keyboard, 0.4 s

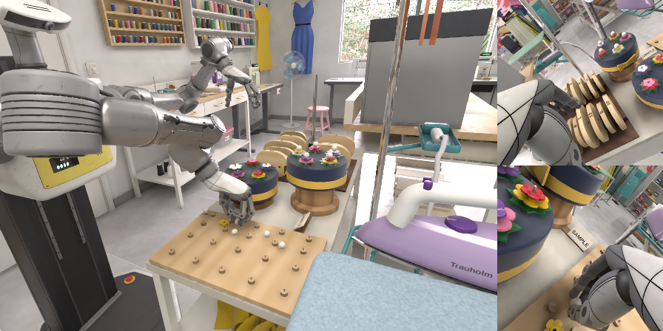R -51 412 620, 0 100 0, 98 0 -19, 8, tips 16 36 134, 25 60 135, 7 61 135, -11 43 67. L -40 183 1059, 0 100 0, -93 0 37, 104, tips 9 10 133, 25 -112 135, 6 -113 135, -11 -113 131. Base. Camera 452, -2 38 92, 100 5 0

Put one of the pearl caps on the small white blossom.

R> d28 r61 w26 x8 thumb -1 0 0 ring 0 1 -4
